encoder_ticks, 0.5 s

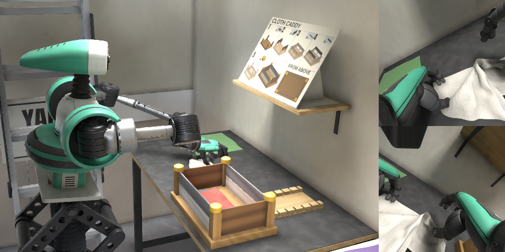R joints 99 6 -118 85 -155 66 -67, 607 78 879, 42 6 -91, 91 -3 42, 59, tips 15 10 124, 24 83 125, 6 84 125, -10 40 66, -22 39 60. L joints 83 54 -96 86 64 -34 50, 613 231 817, 1 -24 -97, -100 0 -1, 40, tips 15 -19 124, 24 -74 125, 6 -74 125, -10 -40 66, -21 -39 60. Torso joints 243. Base. Camera -191 -1497 1660, 37 87 -34, 92 -39 2
3177,2115,710,3016,288,2798,1291,59,15,10,124,24,83,125,6,84,125,-10,40,66,-22,39,60,2989,2664,951,3028,2780,1660,2615,40,15,-19,124,24,-74,125,6,-74,125,-10,-40,66,-21,-39,60,243,0,0,2048

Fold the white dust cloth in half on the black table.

3198,2148,713,3069,321,2810,1269,58,15,9,124,24,83,125,6,84,125,-10,40,66,-22,39,60,2987,2659,949,3018,2790,1661,2606,45,15,-19,124,24,-74,126,6,-82,127,-10,-40,66,-21,-38,60,243,0,0,2048
